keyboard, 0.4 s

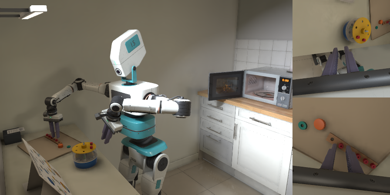R -675 723 1603, 1 100 0, -96 1 30, 29. L -234 555 1170, -34 86 37, -59 -50 63, 20. Base. Camera 778, -1 27 96, 100 3 0

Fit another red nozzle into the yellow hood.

R> f2
